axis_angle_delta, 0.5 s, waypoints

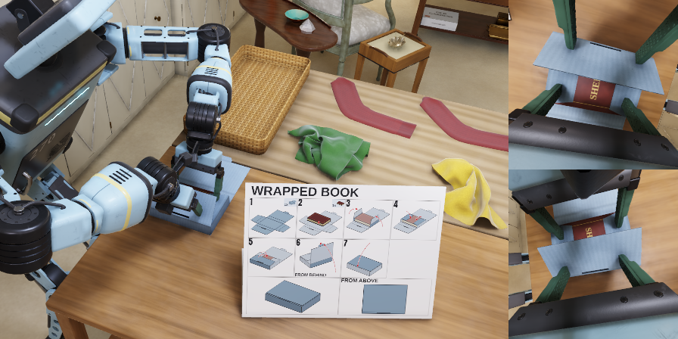R 459 -10 60, -1 48 -88, 100 2 0, 90. L 461 72 43, 0 -25 -97, -100 1 0, 110. Base. Camera 905 -794 991, -23 71 -67, 94 35 4

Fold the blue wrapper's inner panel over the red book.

right position: 0.0 0.6 -1.7; rotation: 0.35 0.64 0.69 0.1
left position: -0.1 -0.1 -0.5; rotation: 0.12 0.90 -0.41 0.4; gripper: 11.0
base: 0.0 0.0 0.0
